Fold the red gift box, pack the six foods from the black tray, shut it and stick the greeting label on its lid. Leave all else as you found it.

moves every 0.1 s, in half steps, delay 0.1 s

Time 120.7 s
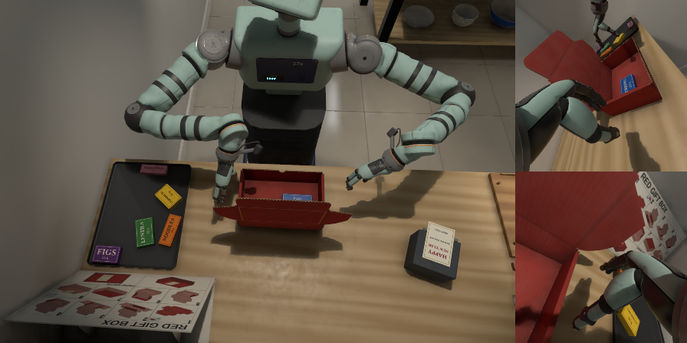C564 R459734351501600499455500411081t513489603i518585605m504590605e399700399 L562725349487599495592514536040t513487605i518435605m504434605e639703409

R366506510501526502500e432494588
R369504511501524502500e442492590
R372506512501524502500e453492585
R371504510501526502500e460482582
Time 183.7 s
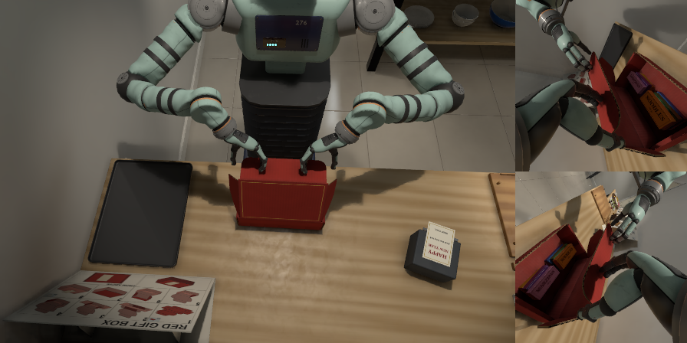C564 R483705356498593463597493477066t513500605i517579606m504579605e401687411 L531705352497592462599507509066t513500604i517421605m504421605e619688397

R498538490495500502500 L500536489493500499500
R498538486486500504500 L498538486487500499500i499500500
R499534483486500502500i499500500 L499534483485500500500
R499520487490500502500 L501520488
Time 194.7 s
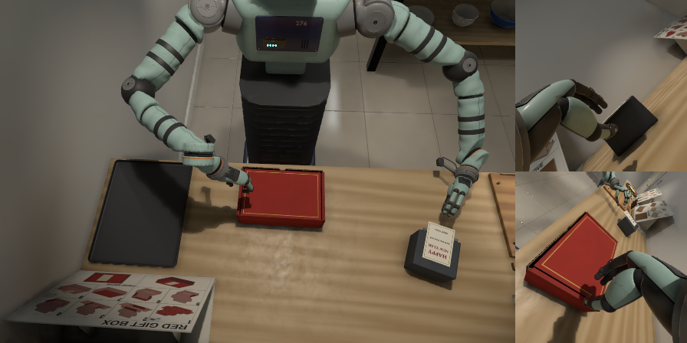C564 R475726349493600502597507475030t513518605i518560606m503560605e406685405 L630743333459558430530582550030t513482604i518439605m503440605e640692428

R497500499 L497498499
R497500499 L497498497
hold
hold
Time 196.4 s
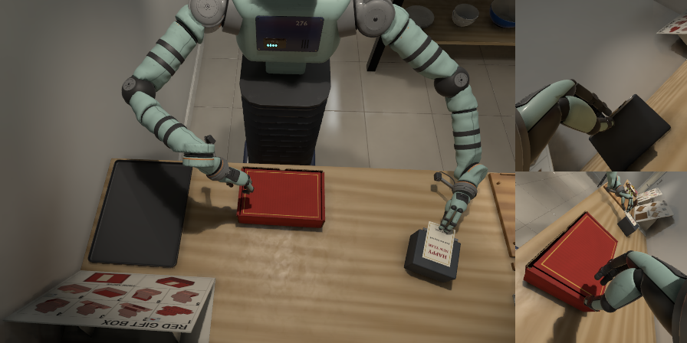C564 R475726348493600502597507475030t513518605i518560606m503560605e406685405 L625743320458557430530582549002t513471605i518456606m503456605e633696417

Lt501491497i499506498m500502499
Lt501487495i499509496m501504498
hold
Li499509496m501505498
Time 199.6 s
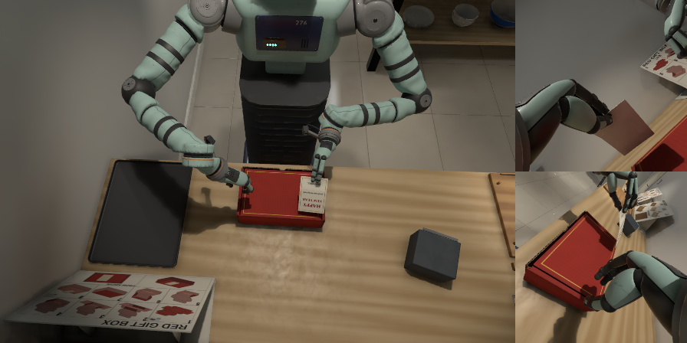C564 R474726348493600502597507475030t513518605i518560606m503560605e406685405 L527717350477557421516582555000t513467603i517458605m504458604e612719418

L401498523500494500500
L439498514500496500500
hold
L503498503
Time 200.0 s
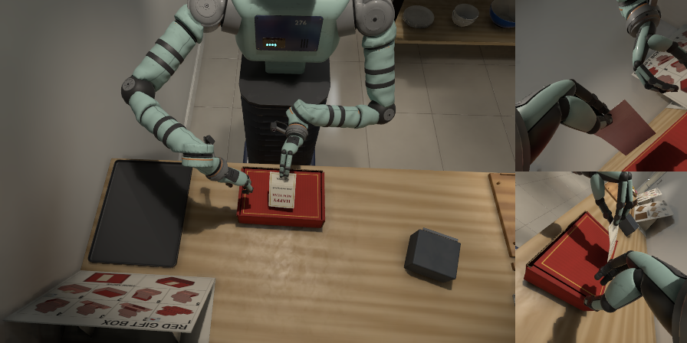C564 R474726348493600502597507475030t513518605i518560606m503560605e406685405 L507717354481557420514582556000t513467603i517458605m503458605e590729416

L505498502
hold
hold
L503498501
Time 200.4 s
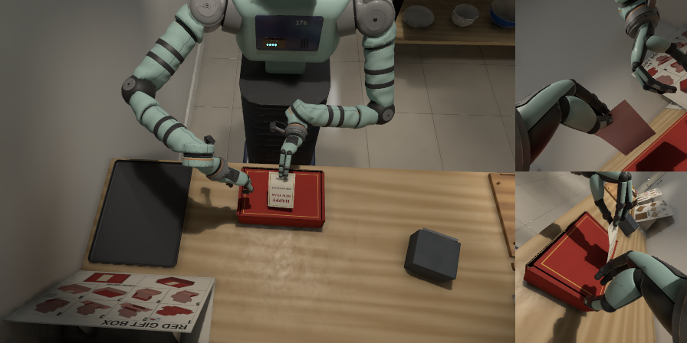C564 R474726348493600502597507475030t513518605i518560606m503560605e406685405 L507717354480557420514582556000t513467603i517458605m503458605e591729416

L503498503
hold
hold
hold
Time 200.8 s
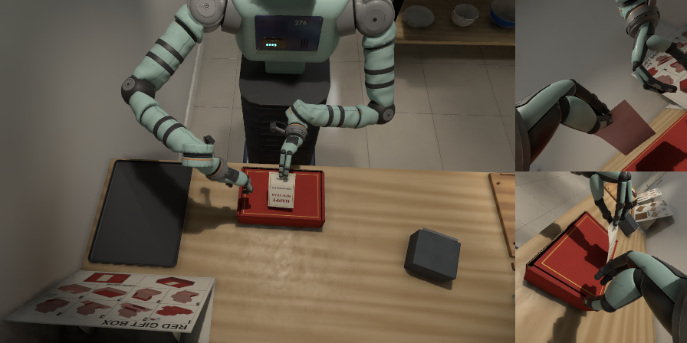C564 R474726348493600502597507475030t513518605i518560606m503560605e406685405 L507717354480557420514582556000t513467603i517458605m503458605e591729416

R521504493 L500512504501494506500
R540510482 L499528507501488513500
R548510481 L501532508500490509500
R549510482 L501532508
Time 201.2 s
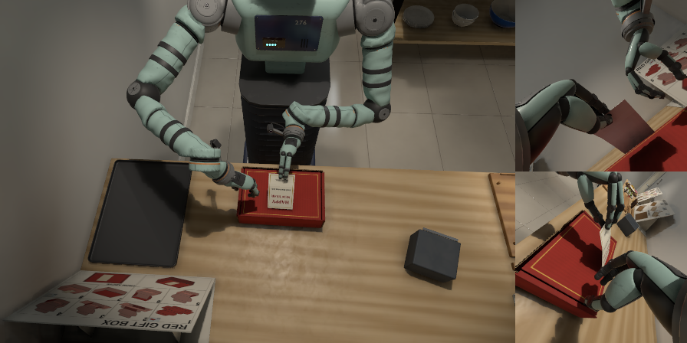C564 R481728345493600503597507475030t513518605i518560606m503560605e412686401 L507723355482556419506582556000t513467603i517458605m503458605e588732420

R550510484 L502532514
R550512489 L503534521
R550514495 L504536524
R551512497 L504534523
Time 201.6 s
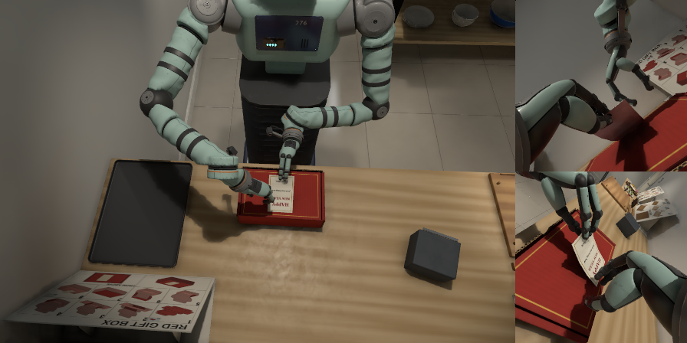C564 R491731342493600503597507475030t513518605i518560606m503560605e419688397 L507730358482556419505583556000t513467603i517458605m503458605e589733423

R551512497 L503536521
R546514499 L501534517
R529520500 L500522511
R509526500
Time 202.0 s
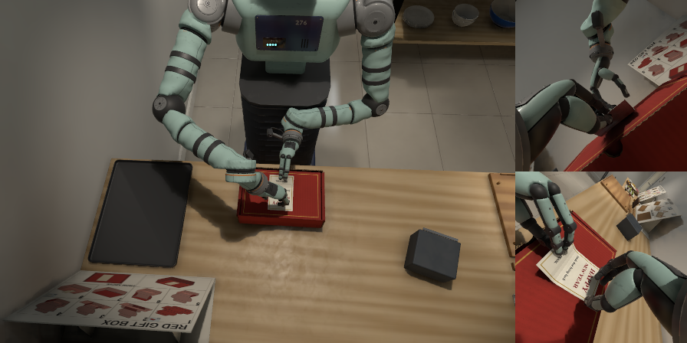C564 R501735341493600503597507475030t513518605i518560606m503560605e428690394 L508738361482556419505583556000t513467603i517458605m503458605e590734428

R499528503
R499526503
R501514502
hold
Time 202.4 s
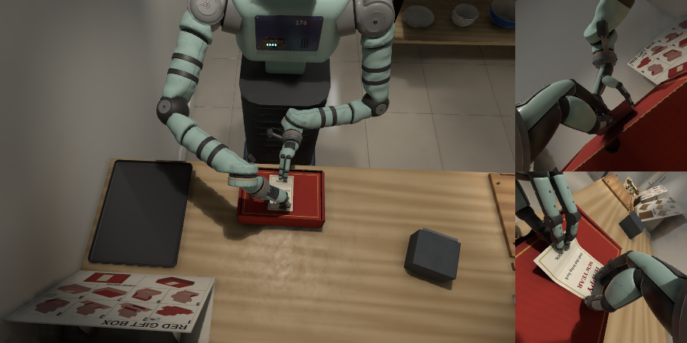C564 R502741341494600502597507475029t513518605i518559605m503560605e430693395 L508738362482556419505583556000t513467603i517458605m503458605e590735428

Rm500501500
Ri500503500
R497506503
hold
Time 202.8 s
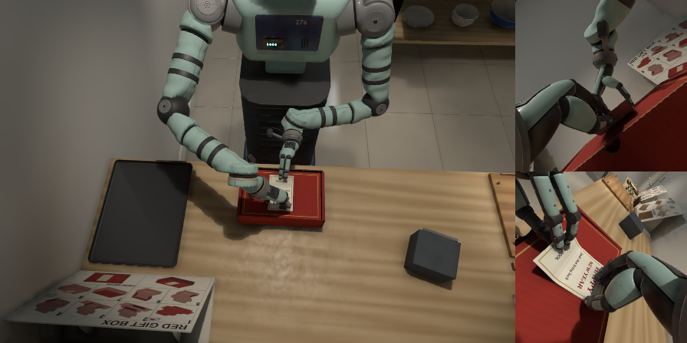C564 R502741341494600502597506475029t513518605i518559605m503560605e430694395 L508738362482556419505583556000t513467603i517458605m503458605e590735428

Ri499503501m500501501
Ri499503501m500501501 L499496503
Ri499504501
Rm500502501
Ri500504501
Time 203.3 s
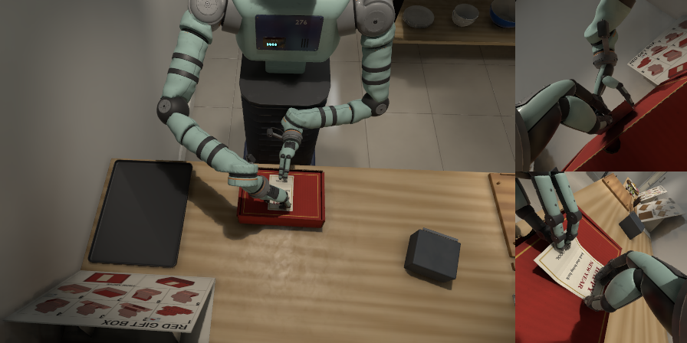C564 R502741341494600502597506475029t513518605i517559605m503560605e430694395 L508738362482556419505583556000t513467603i517458605m503458605e590735428

hold
R499498503i500505501m501502501 Lt501496498i500504498m500502499
R499486507 L499496503t501500500i500501500m500501500
R502482519 L499494503t500501500i500499500m500499500
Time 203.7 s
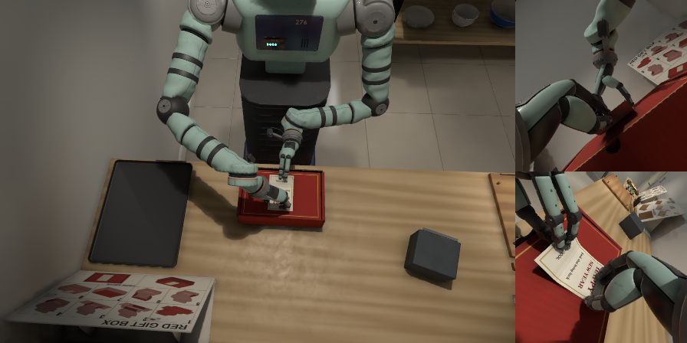C564 R501741341494600502597507475031t513518605i517561606m503561605e430693395 L508738362482556419505583556000t513467603i517458605m503458605e590735428

R505488540i500498500m500499500 L501494502t500501500i500498500m500498500
R502502543 L501494502t500502500i500497500m500497500
R502516528 L501494502t500503500i500496500m500496500
R500518511i500498500 Lt500509500i500490500m500490500
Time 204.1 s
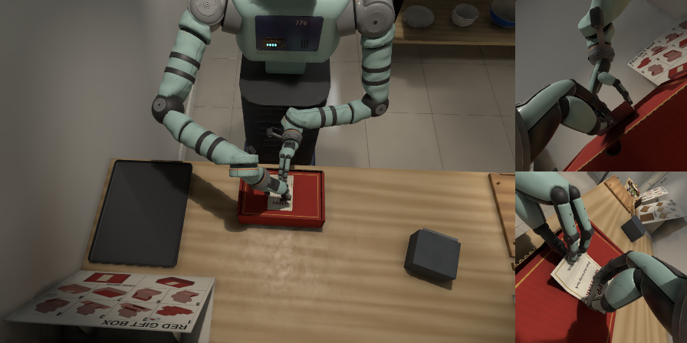C564 R502740348493600502597507475031t513518605i517562606m504561606e425694397 L507737362482556419505582556001t513469604i517456605m503456605e590735428

R501514502 L501496502t500510500i500491500
R498512501i500500499 Lt500509500i500493500
R496512502m499501500 Lt500506500
Rm499502500 Li500498500m500498500
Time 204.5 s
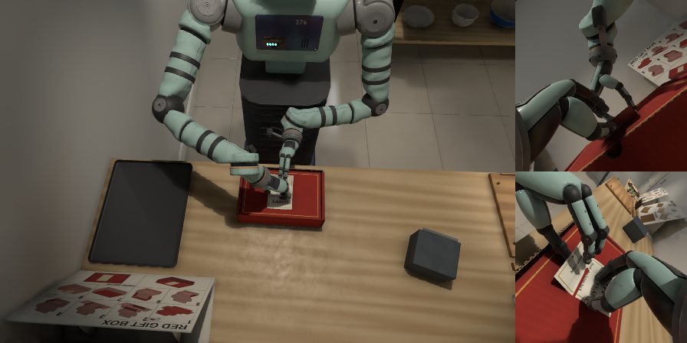C564 R502741349494600502597506475029t513518605i517559605m504559605e426695397 L507737362482556419505583556020t513480604i517447605m503447605e590734428

Ri501502501 L501498506
L501498508t500500501
Rm500503502 L503496512t500498500
L502496514
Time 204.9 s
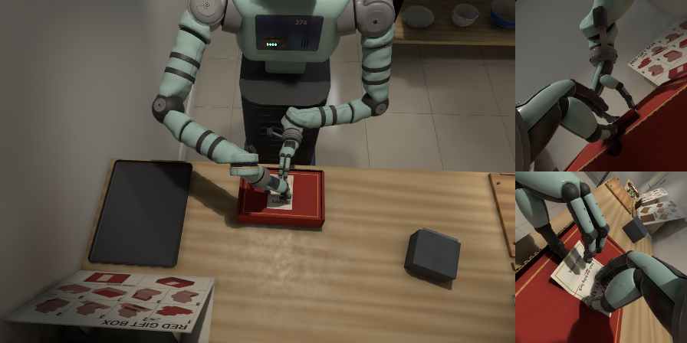C564 R502741349495600502597506475029t513518605i518560605m503560604e426695397 L508737362482556419505583556025t513483604i517445605m503445605e590735428

Ri500502501 L503496516t500497500m500500501
Ri500503501m500503502 L505494522t500497500
L506498524t500496500
Ri500503501m500503502 L508498532t500496500
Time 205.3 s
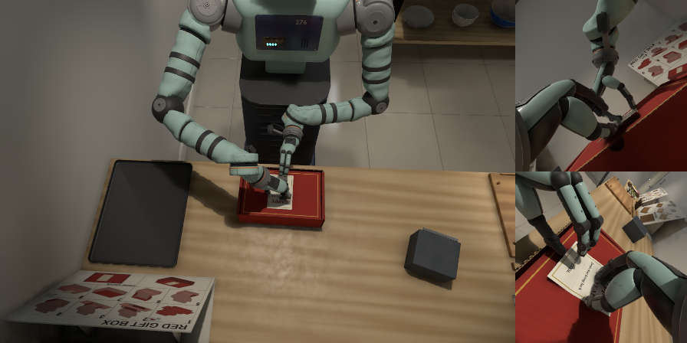C564 R502741349494600501597506475029t513518605i518560605m503560605e425695397 L508737366482556419505583556022t513480605i517445605m503445606e591736432

L511498543
L508498538
Ri500504501m500504502 L504498518500500500500
R498512501
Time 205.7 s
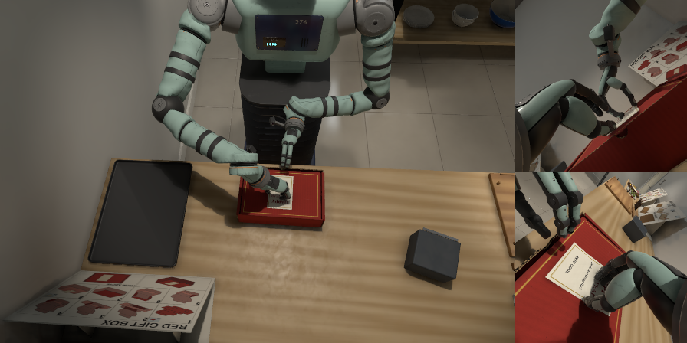C564 R502741349495600501597506475029t513518605i518560605m503560605e425695397 L510737373482556419505582556019t513476605i517445605m503445606e593737437

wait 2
Rm501504502
Ri500505501
L502500499
Rm501505502
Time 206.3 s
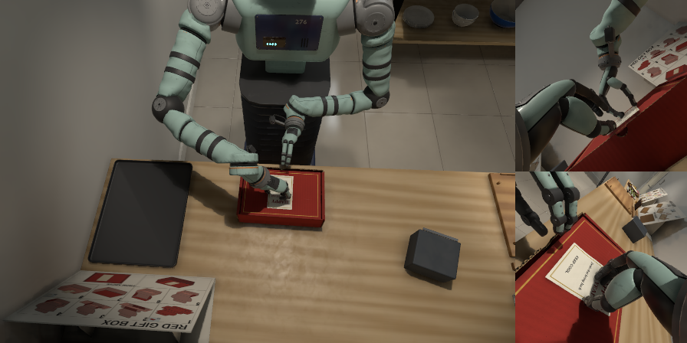C564 R502741349495600501597506475029t513518605i518560605m503560605e426695397 L510737374482556419505582556019t513476605i517445605m503445606e593737437

hold
hold
R500496509502502504500i499505500m500505502 L531466495t499506500i500494501m500494500
R499480518 L560438488t499511500i500489501m500489500e557478485
R504476533501502502500i500501500 L576444475504504498500t500516500i500484500m500484500
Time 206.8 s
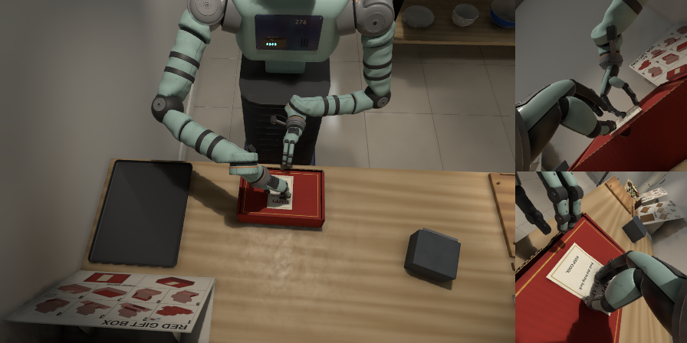C564 R502740350494600502596507474033t513518605i518564606m504564607e424694397 L515733373482557420505582557024t513479605i517442605m503442606e599734436

R507482550i500497500m500498499 L581462461507506497500t500518500i500483500m500483500
R506496552m500496499 L582472452510506493500t500519500i500482500m500482500
R503510545m500496499 L582480448510508493500t500518499i500483499m500482500
R502520528m500498499 L582484443510508493500t500513498i500488498m500487499
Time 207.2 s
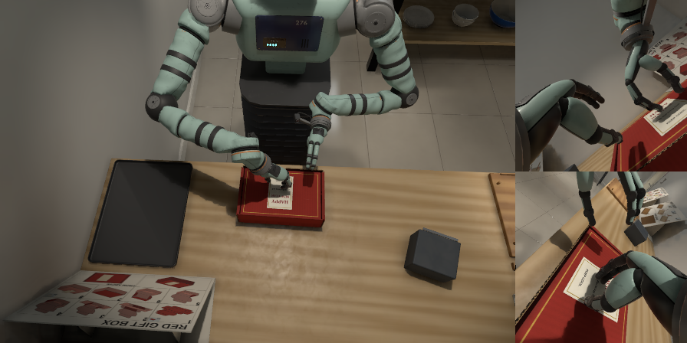C564 R503738358493600502596507473032t513518605i517562606m504563606e421694399 L530726365480561424510579561061t513497605i517423606m503424606e614724429

R501524513 L582486443513508494500
R500514504 L580486444513508494500
L576486449510506493500
R497506503i501500500 L546490471
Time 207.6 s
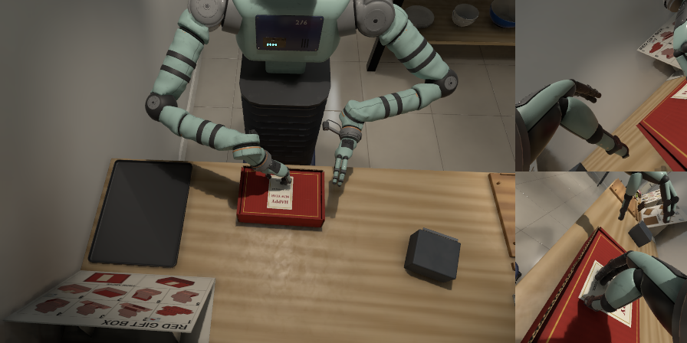C564 R503741362494600502596507473030t513518605i517560605m504560605e420696401 L549723352478569431518572566081t512510603i517412604m503411605e633702423

L514494492502500499500
L500496500
Ri501501500m499502501
hold
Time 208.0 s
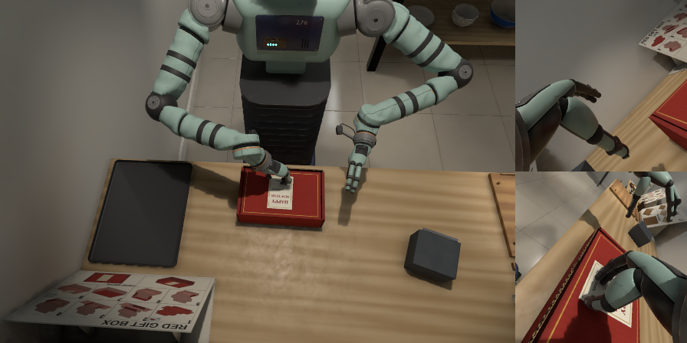C564 R503741362494600502596506473030t513518605i517560605m504560605e420696401 L555722348478571433520570568081t512510603i517411604m503411605e636694423

hold
L497498503
Rm500502501 L495498504
L495498502
Ri500501501
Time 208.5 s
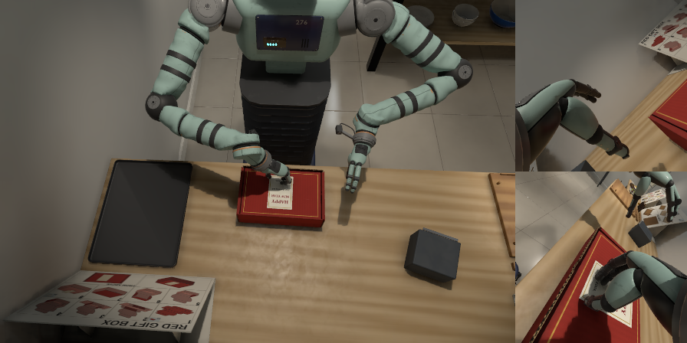C564 R503741362494600502596506473030t513518605i518560605m503560605e420696401 L555722349478571433520570568081t512510603i517411604m503411605e636695423

hold
hold
R487468506t500498500i500504501m501504502e488488499
R471432509t500493500i500510500m501511501
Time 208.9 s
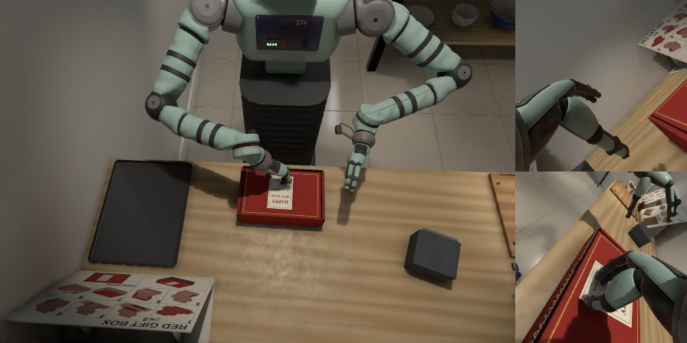C564 R502739362494600502596507473032t513518605i518562606m503562606e419695401 L554723348478571433520570568081t512510603i517411604m503411605e636695423

R446430516t500487500i500513500m500513500
R421446524t500483500i500515499m500515499
R412454529t500482500i500516500m500515499
R409454528t500483498i500515498m500515499
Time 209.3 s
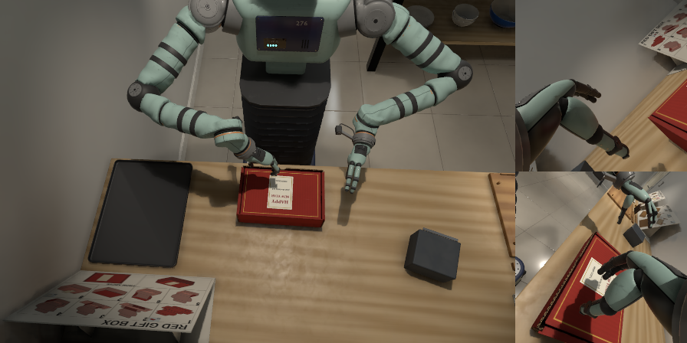C564 R490728365493600501596507473060t513503605i518576606m504577606e409688404 L554722348478571433520570568081t512510603i517411604m503411605e636695423

R410454525
R412456524
R413456526m500502500
R419460525
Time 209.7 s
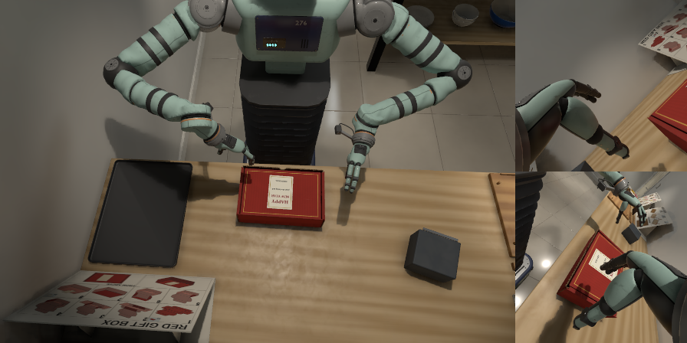C564 R470718371494600501596507473081t513490603i518586605m504589605e394679416 L554722348478571433520570568081t512510603i517411604m503411605e636695423

R450474516
R483488506
hold
hold
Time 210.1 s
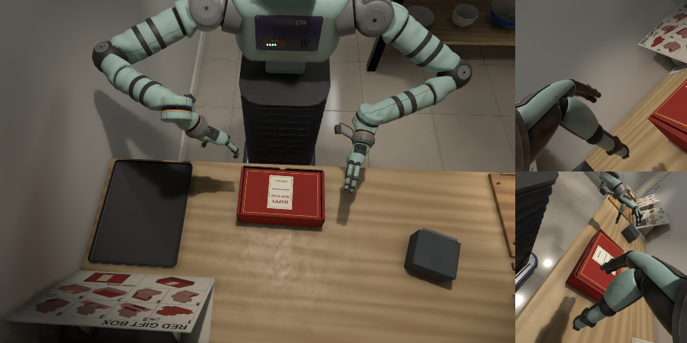C564 R461714373493600502596507473081t513490603i518585605m504590605e388672425 L554722349478571433520570568081t512510603i517411604m503411605e636695423

hold
hold
hold
R500496504
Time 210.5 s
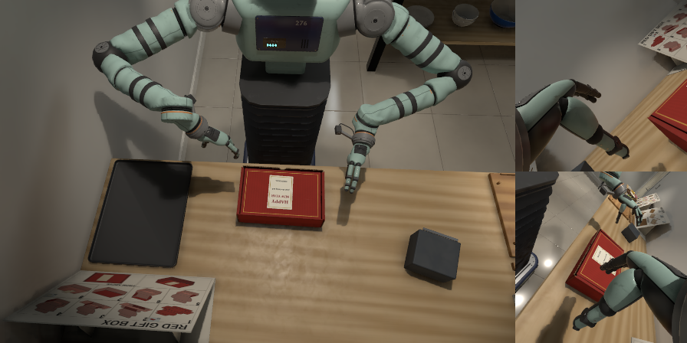C564 R461714373493600502596507473081t513490603i518585605m504590605e388672425 L554722348478571433520570568081t512510603i517411604m503411605e636695423

hold
hold
hold
hold
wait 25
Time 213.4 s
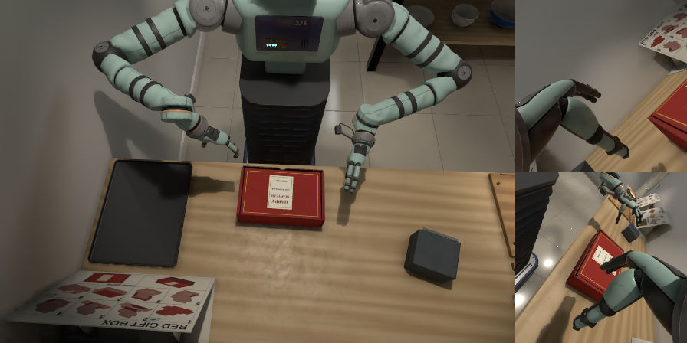C564 R461714373493600502596507473081t513490603i518588605m504590605e388672425 L554722348478571433520570568081t512510603i517411604m503411605e636695423

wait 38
R542516470
R584534438
R601540426501498502500
R601540426
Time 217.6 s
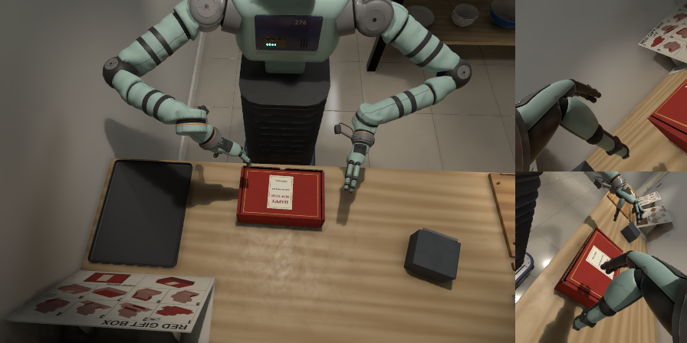C564 R476720363493600504596508474081t513489603i518588605m504590605e400680410 L554722348478571433520570568081t512510603i517411604m503411605e636695423

R600542429496500502500
R596546435496500502500
R588556447
R574564460
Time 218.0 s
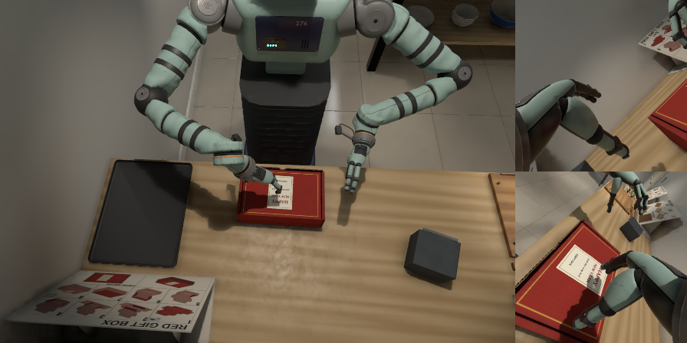C564 R497732348491600504596510475081t513489603i518588605m504590605e421688396 L554722348478571433520570568081t512510603i517411604m503411605e636695423

R543556478
R515538495
R501518502
R495500504
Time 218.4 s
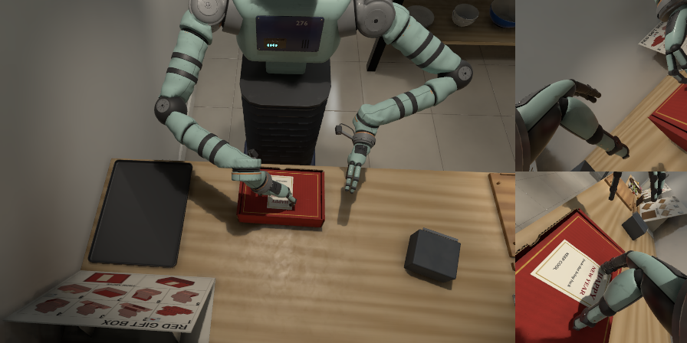C564 R503740345492600503596509475081t513489603i518588605m503589605e428692395 L554722348478571433520570568081t512510603i517411604m503411605e636695423

R484466509
R469430518
R442430533
R420446547e422476537
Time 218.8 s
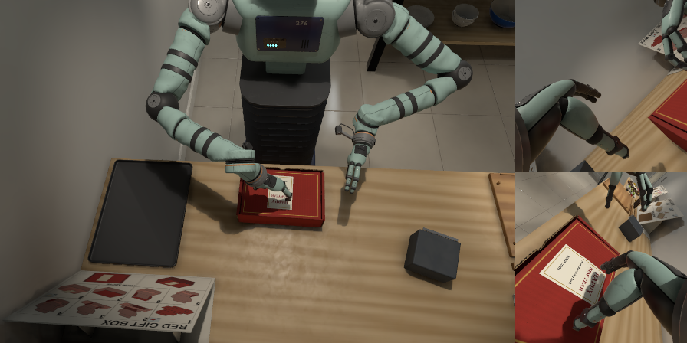C564 R496730348492600502596509474081t513489603i518588605m504590605e419687397 L555723348478571433520570568081t512510603i517411604m503411605e636695423

R410454554e419478549
R408454554
R410456554
R411458551
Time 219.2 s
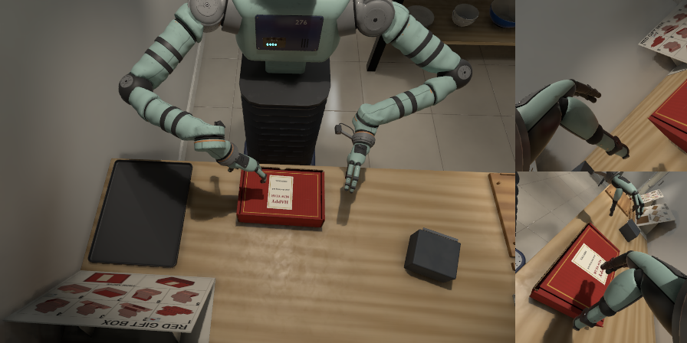C564 R476720360492600501596508474081t513489603i518588605m504590605e401681409 L554722349478571433520570568081t512510603i517411604m503411605e636695423

R411456551
R417458548
R450474531
R484490514
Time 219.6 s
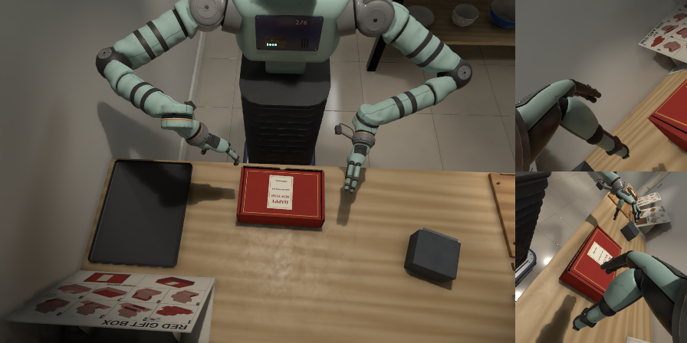C564 R460713369492600502596508474081t513489603i518588605m504590605e389673422 L554722349478571433520570568081t512510603i517411604m503411605e636695423

hold
hold
hold
R499496503
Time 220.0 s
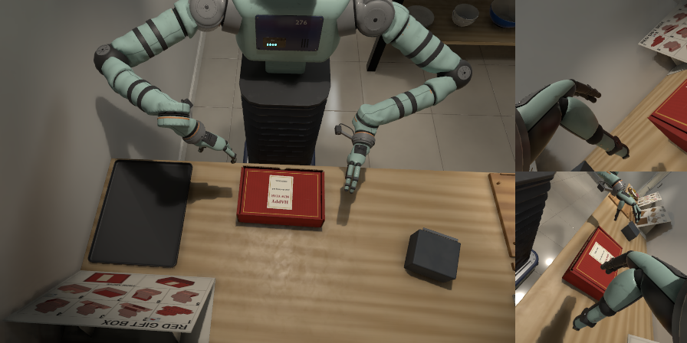C564 R460713369492600503596509475081t513489603i518588605m504590605e389672423 L554723348478571433520570568081t512510603i517411604m503411605e636695423

hold
hold
hold
hold
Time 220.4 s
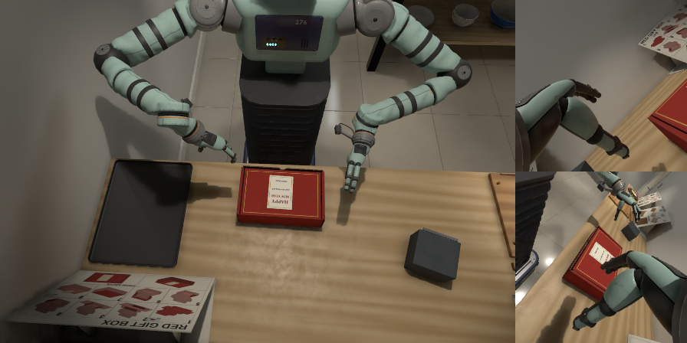C564 R460713369492600502596509475081t513489603i518588605m504590605e389672423 L554722349478571433520570568081t512510603i517411604m503411605e636695423

hold
hold
hold
hold
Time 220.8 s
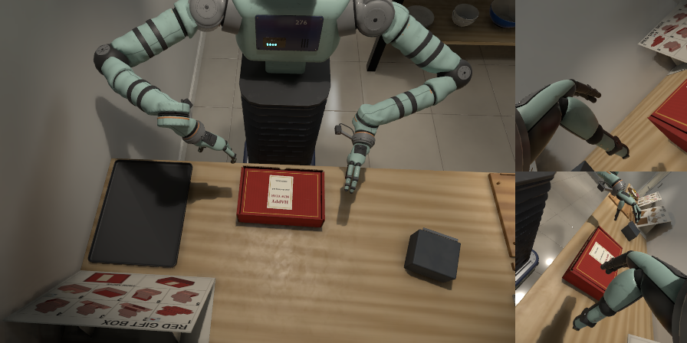C564 R460713369492600503596509475081t513489603i518588605m504590605e389672423 L554722348478571433520570568081t512510603i517411604m503411605e636695423

hold
hold
hold
hold
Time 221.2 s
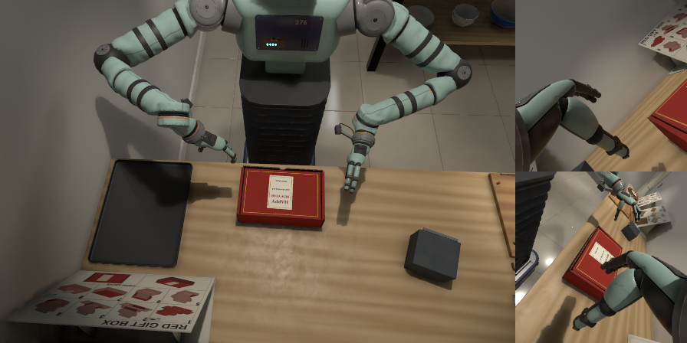C564 R460713369492600502596509475081t513489603i518588605m504590605e389672423 L554722349478571433520570568081t512510603i517411604m503411605e636695423

done
